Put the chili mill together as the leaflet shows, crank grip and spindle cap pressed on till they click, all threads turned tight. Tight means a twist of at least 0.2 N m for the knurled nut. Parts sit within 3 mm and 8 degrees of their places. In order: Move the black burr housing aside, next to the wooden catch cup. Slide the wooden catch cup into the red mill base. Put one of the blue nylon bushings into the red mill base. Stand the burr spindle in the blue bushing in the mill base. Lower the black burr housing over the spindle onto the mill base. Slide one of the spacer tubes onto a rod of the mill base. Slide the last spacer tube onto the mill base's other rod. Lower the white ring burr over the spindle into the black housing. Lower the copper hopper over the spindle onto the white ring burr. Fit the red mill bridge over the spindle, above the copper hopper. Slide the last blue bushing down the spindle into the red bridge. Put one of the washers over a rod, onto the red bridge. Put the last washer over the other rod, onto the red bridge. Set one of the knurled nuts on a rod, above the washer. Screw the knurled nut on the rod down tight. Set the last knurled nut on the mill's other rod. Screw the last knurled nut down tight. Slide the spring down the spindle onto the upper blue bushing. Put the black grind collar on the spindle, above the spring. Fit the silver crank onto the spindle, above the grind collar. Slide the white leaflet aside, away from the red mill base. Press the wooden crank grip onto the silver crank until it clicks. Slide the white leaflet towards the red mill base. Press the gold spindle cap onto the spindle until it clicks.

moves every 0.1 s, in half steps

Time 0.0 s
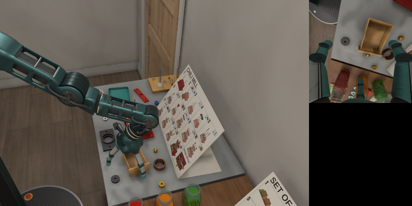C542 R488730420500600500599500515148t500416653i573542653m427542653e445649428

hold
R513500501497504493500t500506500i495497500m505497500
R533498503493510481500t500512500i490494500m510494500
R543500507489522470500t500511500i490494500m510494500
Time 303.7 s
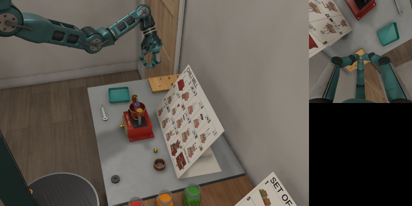C542 R504698535500600499435500576009t500488652i513507652m490506652e444652511

Rm508497496 B442500500
Rm508498496 B449500500
Rm508498496 B458500500
Rm508498496 B469500500
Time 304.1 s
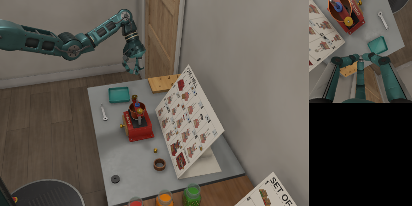C542 R486698523500600500435500576009t500488652i512507652m490506652e426652498

Rm508498496 B480500500
Rm508498496
Rm508498496
Rm508498496
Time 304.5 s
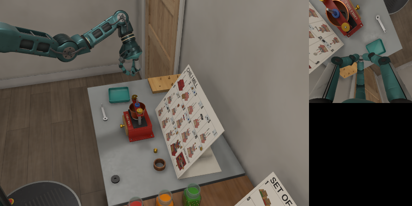C542 R484698521500600499435500576009t500488652i512507652m490506652e421652495

Rm508498496
Rm508498496
Rm508498496
Rm508498496
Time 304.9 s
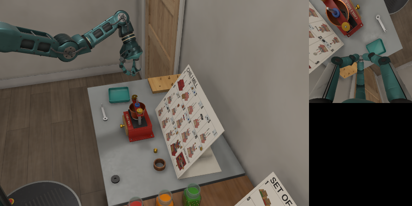C542 R484698521500600499435500576009t500488652i512507652m490506652e422652495

Rm508498496
Rm508498497
Rm508498497
R502498493500502500500i491495495m508498497
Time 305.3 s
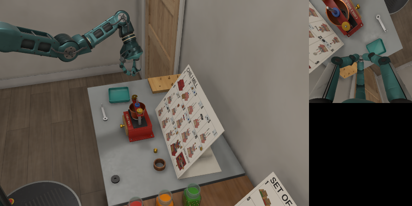C542 R484698521500600499436500576009t500488652i512507652m490506652e422652495

R509488467500506500500m508498496
R520482435500512500500m508498496
R528488404500520500500i492495496m508498496
R529498384500524500500m508498496
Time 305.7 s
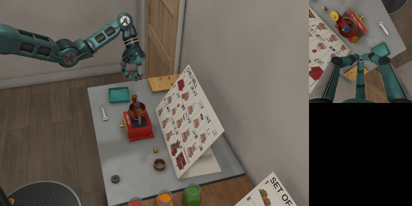C542 R489696506500600500445500583009t500488652i512507652m490506652e424654489

R524510382500524500500m508498497
R516520400500520500500m508498496
R507530440500512500500m508498496
R502532476500506500500i491495495m508498496
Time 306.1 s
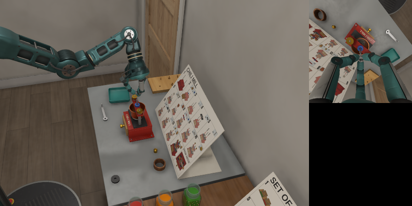C542 R492701488500600500455500589009t500488652i512507652m490506652e426659478

R499522496m508498496
Rm508498496
Ri492495496m508498497
Rm508498497
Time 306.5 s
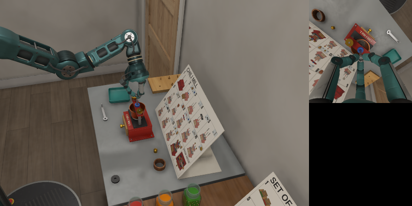C542 R492703488500600500456500590009t500488652i512507652m490506652e425660477

Rm508498497
Ri491495495m508498496
Rm508498496
Rm508498496
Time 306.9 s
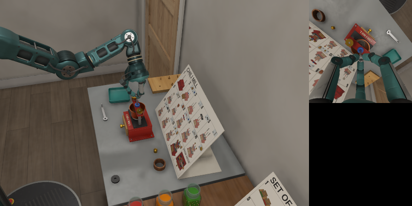C542 R492703488500600500456500590009t500488652i512507652m490506652e425660477

Rm508498496
Ri492495496m508498496
R500500500m508498496
R503502501m508499496
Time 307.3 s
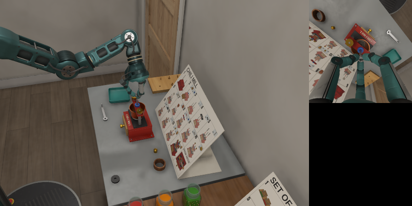C542 R492703488500600500456500590009t500488652i512507652m490506652e425660477

R503504503m508499496
R501506502m508499496
R501508502i491495495m508499497
R500510500m508499497
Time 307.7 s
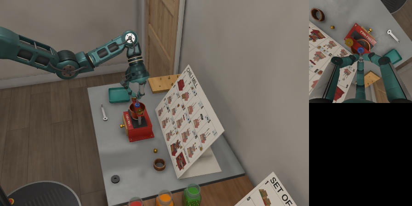C542 R492704488500600500456500590009t500488652i512507652m490506652e426660478

R500508500m508499497
Rm508498497
Rm508499497
Rm508499497
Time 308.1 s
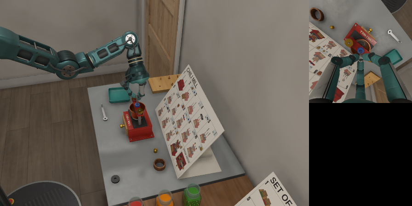C542 R492705488500600500456500590009t500488652i512507652m490506652e425660478

Rm508499496
Rm508499496
Rm508499496
Rm508499497
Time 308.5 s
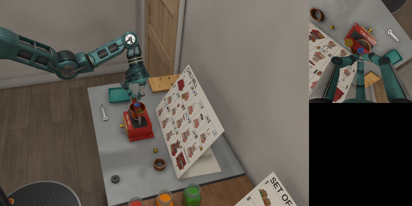C542 R492705488500600500456500590009t500488652i512507652m490506652e425660478

Rm508499497
Rm508499497
Rm508499497
R500504500m508499497
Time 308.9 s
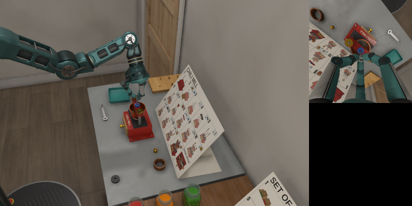C542 R492705488500600500456500590009t500488652i512507652m490506652e425660478

R500520500498500501500m508499497
R499536498m508499496
R500536500m508499496
R500530500i492496496m508499496
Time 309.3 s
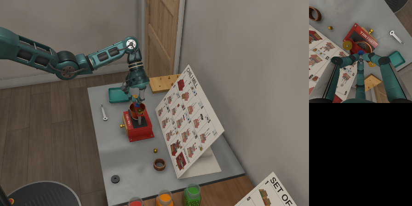C542 R492711488499600499456500590009t500488652i512507652m490506652e425661477

R500520500i492496496m508499497
R499514498i491496496m508499497
Rm508499497
Rm508499497
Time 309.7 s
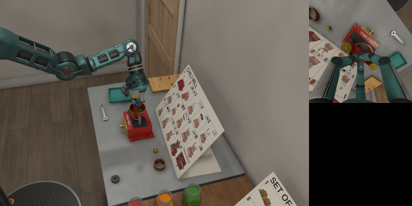C542 R492714488499600499456500590009t500488652i512507652m490506652e425661477

R500500500i491495495m508499496
Rm508499496
Rt500504498i493497497m506499498
Rt500501499i498499499m502500499
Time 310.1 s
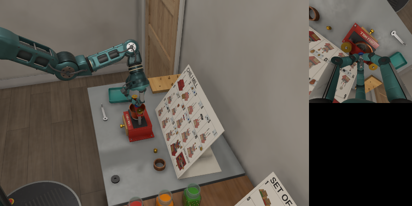C542 R492714488499600499456500590009t500488652i512507652m489506652e425661477

Rt500499500i501500500m499500500
Rt500499500i501501500m499501500
Rt500498500i502501500m498501500
Rt500498500i502501500m498501500
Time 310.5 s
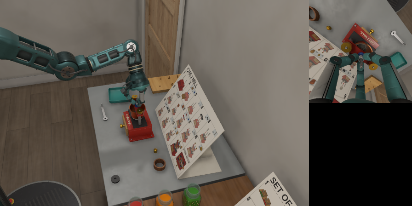C542 R492714488499600499456500590014t500485652i514508652m488507652e425661477

Rt500495500i504502500m495503500
Rt500495500
Ri502501500
hold
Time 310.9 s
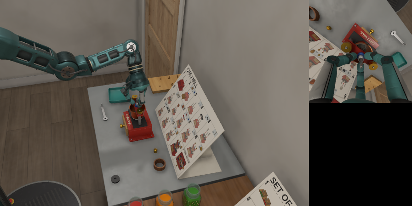C542 R492714488499600499456500590023t500480652i518510652m483510652e425661477

R500494500
R500472500
R500450500
R500448500
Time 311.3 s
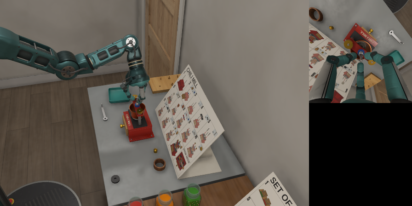C542 R492707488500600499456501590023t500480652i518510652m483510652e425661477

R498460501
R498478501
R501492502
hold
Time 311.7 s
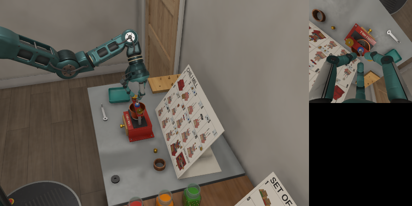C542 R492703488500600499456500590023t500480652i518510652m483510652e426660478

hold
Rt500499500i501500500m499501500
Rt500489503i509505503m490506503
Rt500470506i528516506m472516506
Rt500448503i544526503m457525503
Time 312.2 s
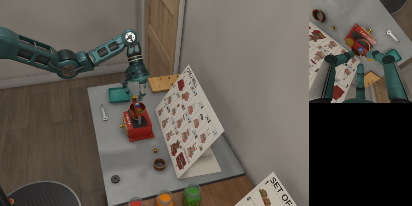C542 R492703488499600499456500590048t500467656i528516656m472516656e426659478

Rt500450497i545526497m456526497
Rt500467494i530517494m469518494
hold
Rt500495498
